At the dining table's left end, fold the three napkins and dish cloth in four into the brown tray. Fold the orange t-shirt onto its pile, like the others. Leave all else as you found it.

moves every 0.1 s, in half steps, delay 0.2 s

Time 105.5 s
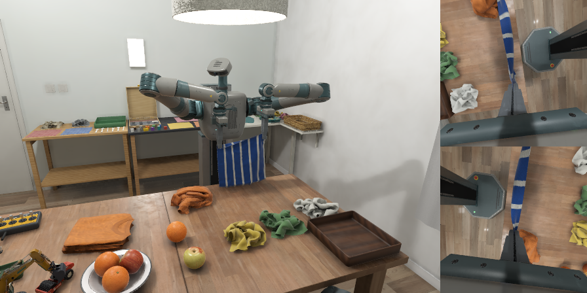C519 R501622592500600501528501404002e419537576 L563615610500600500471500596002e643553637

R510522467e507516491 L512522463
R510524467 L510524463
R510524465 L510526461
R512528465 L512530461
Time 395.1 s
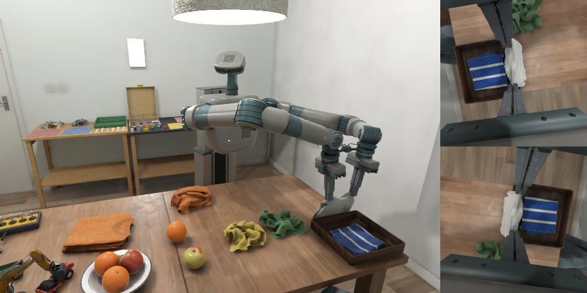C519 R616647498512599504529500404002e527553484 L644647507488599497471500596002e668589593

R510518461 L510520461e482502460
R510520461 L510518461498500498500
R508520461 L508520461
R508522463 L508520463
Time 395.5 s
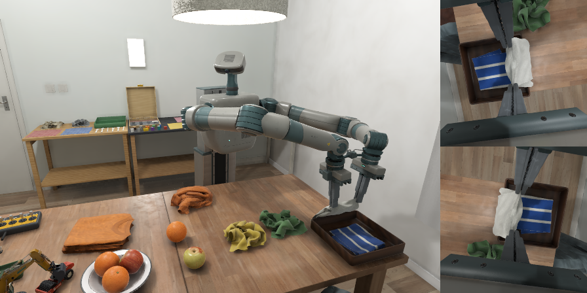C519 R618651491512599504529500404002e528558484 L647651500488599497471500596002e665589586

R508522463 L508522465
R508524467 L510522467
R508524467e519532508 L508524467
R508524467e521530510 L508526467
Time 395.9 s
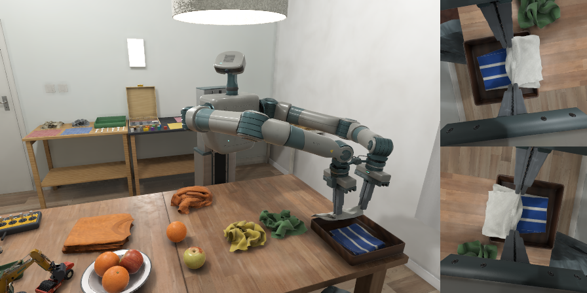C519 R620655484512599504529500404002e529564484 L648655493488599496471500596002e661591581

R508526469 L508526467
R508526469 L508526469
R507526471 L507524471
R507526473 L507524473
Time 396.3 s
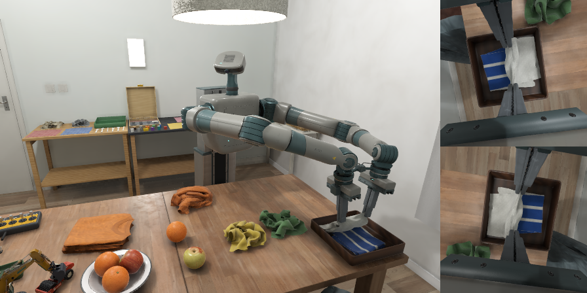C519 R622660478512599504529500404002e532568485 L650660487488599496471500596002e658593575

R505524474498500500500 L505524474
R505524476 L505522476498500498500
R505522476496500500500 L505522476
R504522478 L506522479496500498500
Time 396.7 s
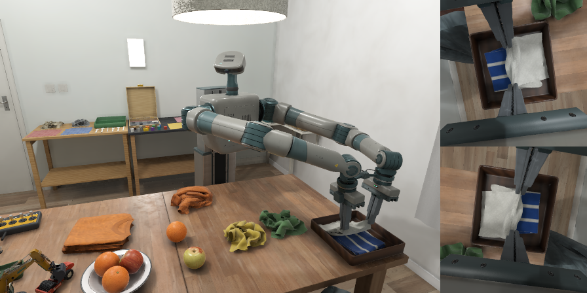C519 R623666473512599503529500404002e534574487 L652665481489599496471500596002e654595570

R502522480496500498500 L504522478
R502522480496500498500 L504522480496500498500
R502520480 L504520482496500498500
R502520482496500500500 L502518482
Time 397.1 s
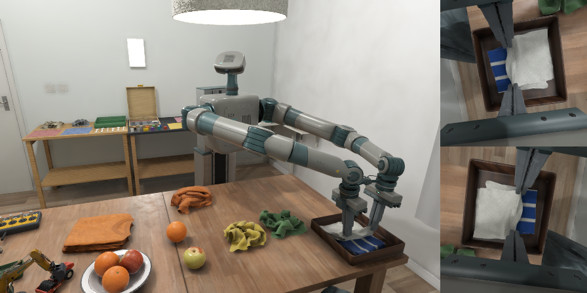C519 R624669469513599501529498404002e536578488 L653669478489599495471502596002e651596567

R504518484 L502518484496500500500
R504518486496500500500 L502516486496500500500
R501518488 L501516488
R499514488496500498500 L501514488496500498500
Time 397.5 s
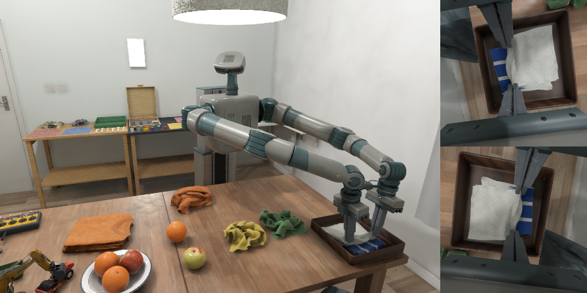C519 R625673466512599500529496404002e538582490 L654673475489599493471504596002e648598564

R499508492
hold
L498498502
hold
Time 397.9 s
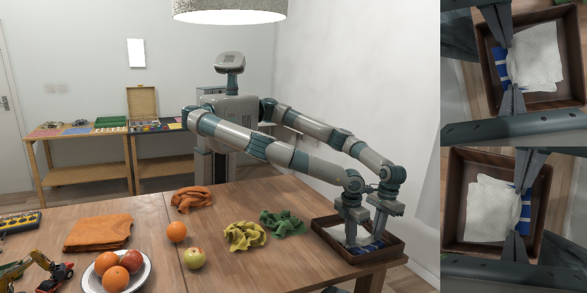C519 R626675464513599498529495405002e538584491 L654675473490599491471505596002e647599563

hold
L498498500
hold
R496496504
hold
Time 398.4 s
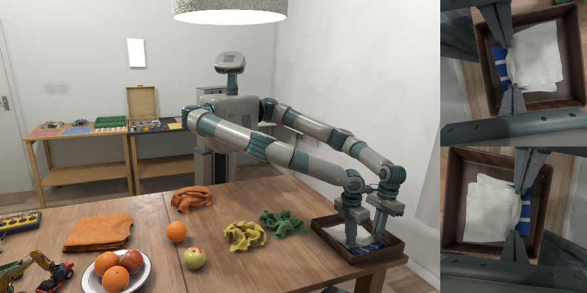C519 R626675464513599498529494405002e538584491 L655675473490599491471505596002e647599563

hold
R496498502
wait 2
R496498502500500500511 L498496502500500500511
R496498500498500500524 L498496500498500500524
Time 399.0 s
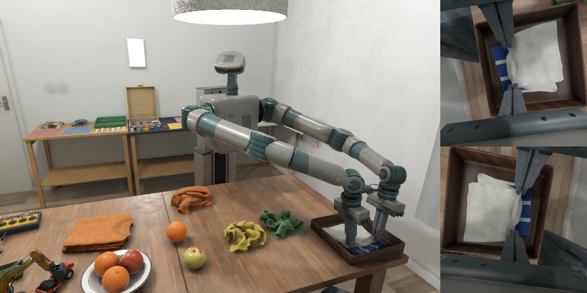C519 R626675465513599498529494405002e538584491 L655675473490599491471506596002e647599563

R496498498
R496498496 L498498498498498500500
R497500492494502497500 L499500494494498499500
R499502488492502497500 L501502488492500497500
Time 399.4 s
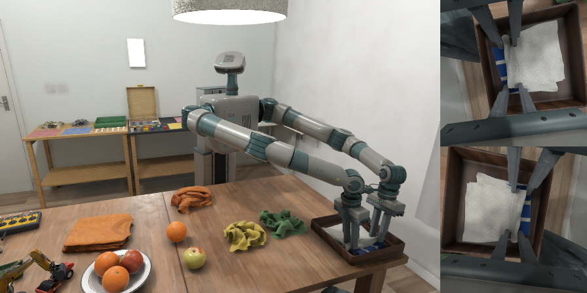C519 R626675464513599498529494405026e538584491 L655675473490599490471506596026e647599563

R502502482490500497500 L504502484490500497500
R504500478490500497500 L504502478490500497497
R504500478490500497500e515504514 L505500476490500497500
R505498476492500497497 L505498476492500497500
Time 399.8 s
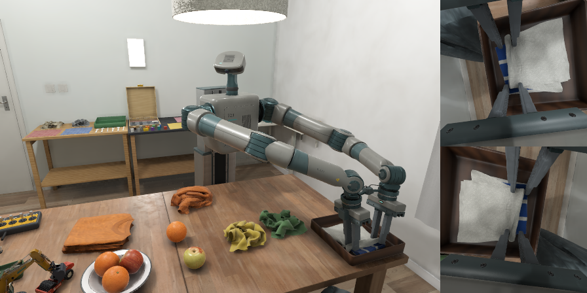C519 R627676461515599493529489405026e538584491 L656676470491599485471512595026e647600564

R505494476492500497500 L504494478492500497500
R502490482494500497510 L504490482494500497509
R499482490 L501482490496500500500
R496468500500500496510 L498470498500500504509
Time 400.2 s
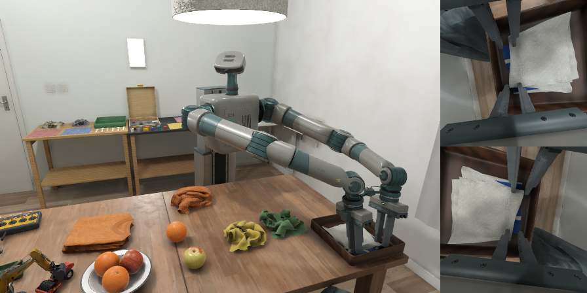C519 R628676457516598488528484405031e540583492 L657676466493598481471516594032e646600562

R493452507505498494500 L497452508501500506500
R489440511505498494509 L496438514501502506509e510468501
R484434514507498495500 L498432520501502506500
R484432518506500497518 L498434522501502506517
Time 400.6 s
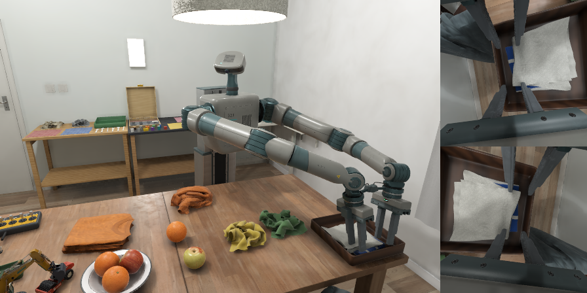C519 R627669457519598489529484405050e536578489 L657669466490598481471515594050e647597563

R481438522508500497500 L497438526505500507500
R481446526510500497517 L496446532507500509518
R476450532512500497500e474470481 L497450540509500509500
R471452539514500498518e472468481 L495452546509500509517
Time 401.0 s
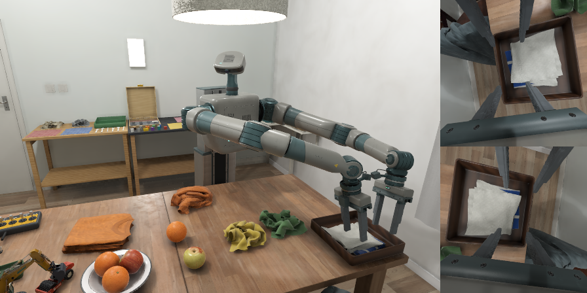C519 R625659461521598494528488405085e530570484 L657659470486598483471512595085e651592566

R469452547514498498500 L494454554509500509500
R464456552512498497517 L495456562509500509518
R463458556512498497500 L494456568509502509500
R463462556512500499500 L494460568509502509500
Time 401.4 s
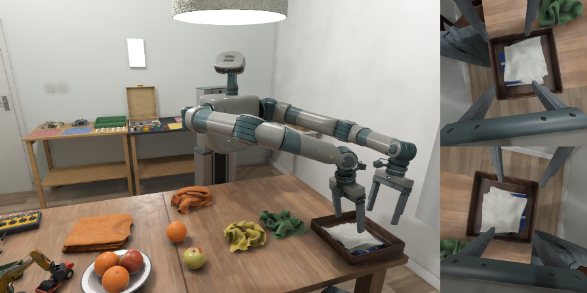C519 R620651468522597501529495404119e523563480 L657651479481597488470505595120e656589571

R471472541 L494472550
R483486522506500501500
hold
L496500502502500500500
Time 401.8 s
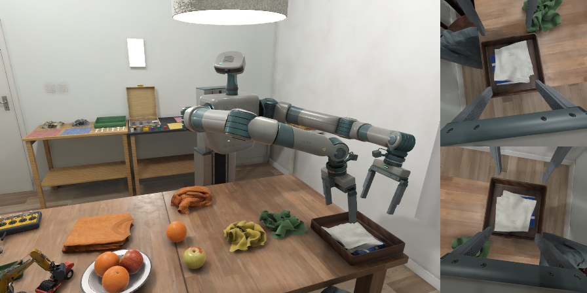C519 R616646476523597507529500404120e517559477 L657646488477597492471501596120e660588577

R498498502
hold
L498496502
hold
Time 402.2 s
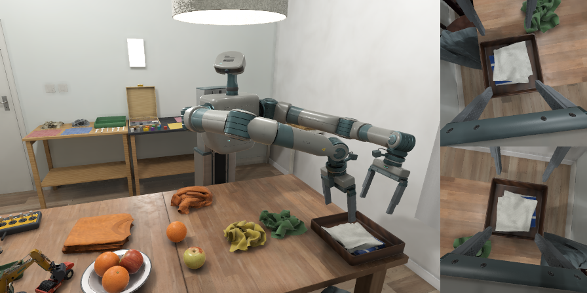C519 R616646476523597507529501404120e517560477 L656646488477597493471500596120e660588577

R498498502
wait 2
R464492498500500498495e473488487 L484494502502486498496e500494500
R430486494500500498490 L470492501502474498493
R404482491 L458488501502466496500
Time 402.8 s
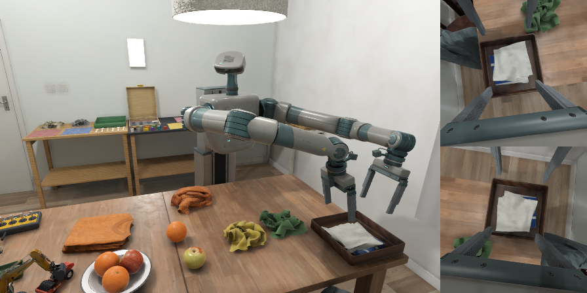C519 R616646476523597507529501404119e516559476 L657646488477597493471500596118e660588577

R398484493500500498495 L454490501502464496497
R400484493e409482470 L452492501502462496500
R402486495500500498495e408484474 L454494501502462498496
R404486497e408486478 L452494501502462498500
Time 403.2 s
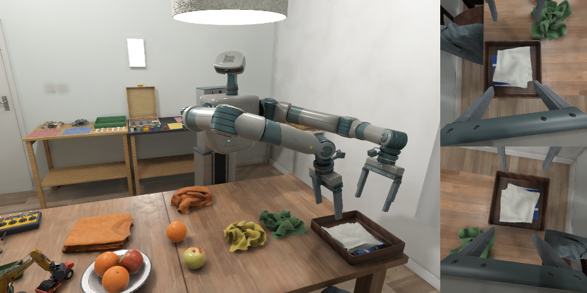C519 R600643474524597507529500404105e499553470 L650644488481598490452499588110e662587580

R402488497502498498495e409488482 L449492502502462498497
R404488497 L447492502502462496500
R406488497502500498495 L447494502502462496497
R407490500 L446496500502464498500
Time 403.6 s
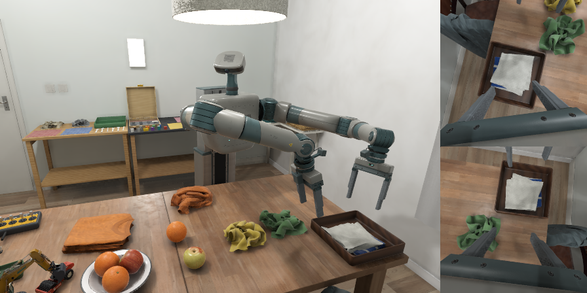C519 R583641474526596507529500404095e482550467 L642644488485598487432499574103e662588581

R407492502500500498500 L445498502502462498500
R409492502e412498498 L443498502502460498500
R409492504500500498497e413498502 L441498501504458498497
R409492506502500498500e409498506 L437498503506458499500
